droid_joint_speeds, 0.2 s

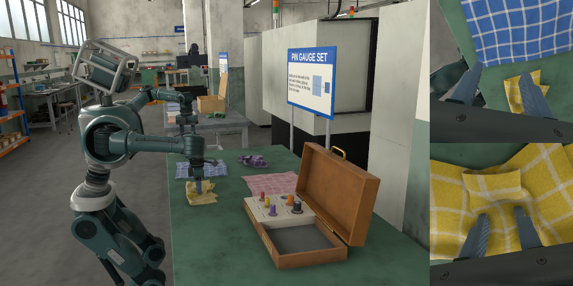R joints 85 13 -106 99 -98 73 -94, 390 6 15, 0 1 -100, 1 -100 -1, 34. L joints 128 64 -120 122 -74 87 -67, 370 276 208, 0 1 -100, 87 -49 -1, 50. Torso joints 366. Base. Camera 276 -1463 634, 13 96 -26, 99 -15 -5

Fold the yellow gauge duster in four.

[0.00, 0.00, 0.00, 0.00, -0.01, 0.00, 0.00, 0.33, 0.00, 0.00, 0.00, 0.00, 0.00, 0.00, 0.00, 0.55, 0.000, 0.000, 0.000, 0.00]
